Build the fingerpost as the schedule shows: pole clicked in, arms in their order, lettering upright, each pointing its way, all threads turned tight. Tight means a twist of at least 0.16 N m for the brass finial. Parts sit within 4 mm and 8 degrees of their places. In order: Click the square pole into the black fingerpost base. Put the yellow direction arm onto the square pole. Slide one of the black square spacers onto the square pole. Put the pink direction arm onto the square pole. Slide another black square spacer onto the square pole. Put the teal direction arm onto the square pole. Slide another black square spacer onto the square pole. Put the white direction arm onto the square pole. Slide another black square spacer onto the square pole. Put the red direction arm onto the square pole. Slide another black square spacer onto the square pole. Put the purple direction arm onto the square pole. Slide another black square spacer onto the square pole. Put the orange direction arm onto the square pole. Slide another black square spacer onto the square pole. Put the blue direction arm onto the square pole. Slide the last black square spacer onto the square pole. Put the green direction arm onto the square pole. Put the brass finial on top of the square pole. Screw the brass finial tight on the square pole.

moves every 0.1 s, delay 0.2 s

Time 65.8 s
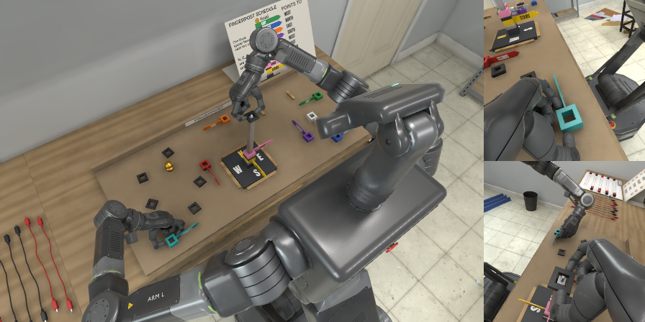C558 R507680402524590463416499445018t517524607i517568608m506545562r490543556l478542551e582671423 L443746330526591466420500440025t517481606i516426608m506457574r490460566l479460559e433679266

R501532500
R501539500
R502543500
R502544499
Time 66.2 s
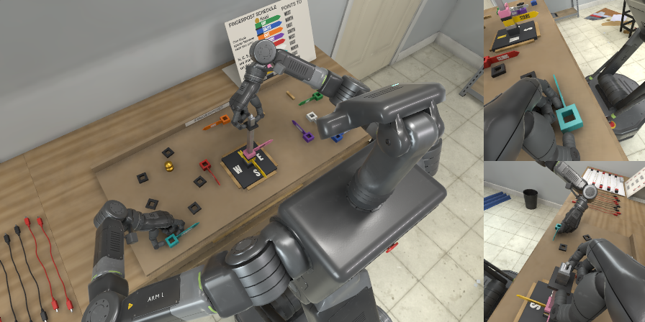C558 R507691402524590463416499445018t517524607i517568608m506545562r490543556l478542551e584675422 L443746330526591466420500440025t517481606i516426608m506457574r490460566l479460559e433678266

R502545499
R501544500
R501542500
R501538500t501504498
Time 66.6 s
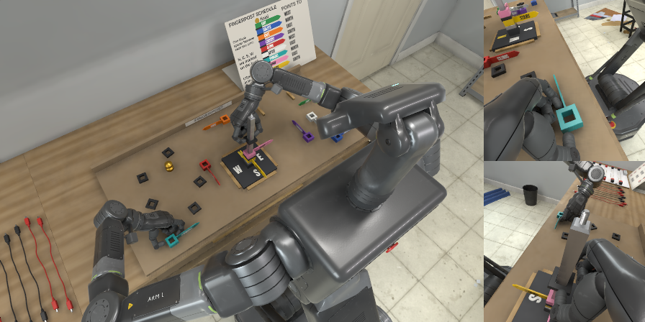C558 R507710402524590463416499445018t517524607i517568608m506545562r490543556l478542551e587683418 L443746330526591466420500440025t517481606i516426608m506457574r490460566l479460559e433679266

R502528499
R501517499
R501507500
hold
